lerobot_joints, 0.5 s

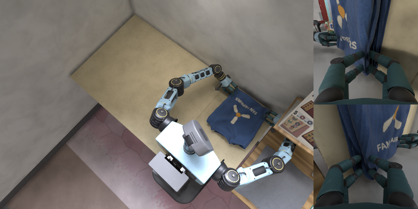R joints 67 34 -78 41 128 -72 -94, 605 -196 55, 6 73 -68, 5 67 74, 15, tips 19 -17 130, 19 14 130, -19 14 130, -19 -14 130. L joints 61 24 -69 47 119 -64 -86, 600 67 54, 4 -80 -60, -3 60 -80, 5, tips 19 12 129, 19 -10 128, -19 -11 129, -19 10 128. Torso joints 672. Base. Camera -130 -108 1700, 18 29 -94, 69 -72 -9
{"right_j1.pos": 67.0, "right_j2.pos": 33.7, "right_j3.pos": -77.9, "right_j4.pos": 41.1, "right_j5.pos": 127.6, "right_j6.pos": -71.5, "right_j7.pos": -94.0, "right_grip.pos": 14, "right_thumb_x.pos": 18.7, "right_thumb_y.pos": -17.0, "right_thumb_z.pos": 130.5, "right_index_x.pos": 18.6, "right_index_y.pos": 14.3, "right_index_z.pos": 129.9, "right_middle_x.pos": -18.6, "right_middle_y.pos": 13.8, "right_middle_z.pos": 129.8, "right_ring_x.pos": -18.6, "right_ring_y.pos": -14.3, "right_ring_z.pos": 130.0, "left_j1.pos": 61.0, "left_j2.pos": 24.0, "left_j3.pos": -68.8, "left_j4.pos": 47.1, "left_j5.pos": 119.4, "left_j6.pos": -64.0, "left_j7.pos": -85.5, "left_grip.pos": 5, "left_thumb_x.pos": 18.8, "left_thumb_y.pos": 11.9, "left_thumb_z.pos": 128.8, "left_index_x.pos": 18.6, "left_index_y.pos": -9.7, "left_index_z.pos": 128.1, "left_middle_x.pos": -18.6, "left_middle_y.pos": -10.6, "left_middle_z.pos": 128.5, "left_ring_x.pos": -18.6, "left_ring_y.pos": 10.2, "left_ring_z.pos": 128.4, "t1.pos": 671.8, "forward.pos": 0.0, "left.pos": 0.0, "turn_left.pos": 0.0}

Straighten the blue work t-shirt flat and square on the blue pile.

{"right_j1.pos": 66.8, "right_j2.pos": 33.6, "right_j3.pos": -77.2, "right_j4.pos": 39.5, "right_j5.pos": 128.2, "right_j6.pos": -72.7, "right_j7.pos": -95.4, "right_grip.pos": 33, "right_thumb_x.pos": 18.7, "right_thumb_y.pos": -26.8, "right_thumb_z.pos": 131.2, "right_index_x.pos": 18.6, "right_index_y.pos": 26.4, "right_index_z.pos": 131.2, "right_middle_x.pos": -18.6, "right_middle_y.pos": 26.8, "right_middle_z.pos": 131.0, "right_ring_x.pos": -18.6, "right_ring_y.pos": -27.0, "right_ring_z.pos": 131.3, "left_j1.pos": 61.0, "left_j2.pos": 24.5, "left_j3.pos": -68.6, "left_j4.pos": 47.5, "left_j5.pos": 119.4, "left_j6.pos": -64.2, "left_j7.pos": -85.5, "left_grip.pos": 35, "left_thumb_x.pos": 18.8, "left_thumb_y.pos": 27.7, "left_thumb_z.pos": 131.6, "left_index_x.pos": 18.6, "left_index_y.pos": -28.0, "left_index_z.pos": 131.8, "left_middle_x.pos": -18.6, "left_middle_y.pos": -27.5, "left_middle_z.pos": 131.4, "left_ring_x.pos": -18.6, "left_ring_y.pos": 26.8, "left_ring_z.pos": 131.2, "t1.pos": 671.8, "forward.pos": -0.1, "left.pos": 0.0, "turn_left.pos": 0.0}
